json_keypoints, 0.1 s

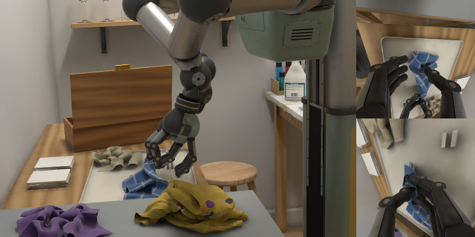R 415 -33 52, 56 -9 -82, -81 14 -57, 0, tips 0 -9 144, 23 -3 144, 0 8 149, -23 -7 143. L 406 140 92, 31 -5 -95, 93 -17 32, 33, tips 0 26 145, 23 -24 147, 0 -25 147, -23 -24 147. Base. Camera 666 1471 511, -21 -95 -22, -97 22 -5
{"right": {"points": [348.4, -21.4, 150.6, 423.5, -34.2, 57.4, 407.2, -31.4, 46.1], "thumb": [0.0, -9.2, 144.3], "index": [23.0, -3.1, 143.6], "middle": [0.0, 7.7, 148.6], "ring": [-23.0, -6.6, 143.1]}, "left": {"points": [368.1, 146.2, 205.4, 430.2, 135.4, 99.9, 381.0, 144.4, 83.2], "thumb": [0.0, 26.0, 145.1], "index": [23.0, -24.4, 146.8], "middle": [0.0, -24.5, 146.7], "ring": [-23.0, -24.2, 146.7]}, "base": [0.0, 0.0, 0.000]}

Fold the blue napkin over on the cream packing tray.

{"right": {"points": [348.5, -21.7, 150.6, 423.6, -34.5, 57.3, 407.4, -31.6, 46.0], "thumb": [0.0, 4.5, 137.3], "index": [23.0, -3.7, 143.2], "middle": [0.0, -7.5, 142.0], "ring": [-23.0, -7.1, 143.0]}, "left": {"points": [377.8, 145.0, 213.7, 433.4, 135.4, 104.5, 382.7, 144.7, 90.9], "thumb": [0.0, 25.8, 144.9], "index": [23.0, -23.7, 146.8], "middle": [0.0, -24.3, 146.7], "ring": [-23.0, -23.8, 146.6]}}
